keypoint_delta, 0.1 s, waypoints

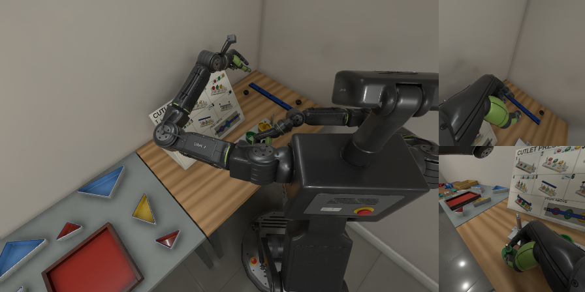R 114 808 515, -27 69 -67, -93 -1 37, 5, tips 15 31 124, 16 59 125, 7 44 67, -10 40 59, -21 40 53. L 80 564 807, 76 64 10, 12 1 -99, 18, tips 15 -24 124, 15 -70 126, 7 -44 74, -10 -40 66, -21 -39 59. Base. Camera 886, -5 81 58, 100 6 0

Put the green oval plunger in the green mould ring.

R512486507470499511482499513t501513496i502487495m500500497r500501497l500500500 L501500500498500504499500495t500499500i501499500m500500500r500500500l499500500 B500500500
